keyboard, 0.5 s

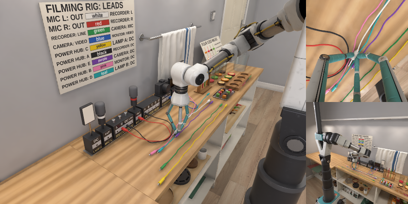R 121 580 827, -1 100 0, 86 0 -52, 7, tips 0 -16 199, 6 3 200, -6 3 200. Base. Camera 600, 0 46 89, 100 0 0

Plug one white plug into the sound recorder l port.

> d20 s11 x3 thumb 0 3 1
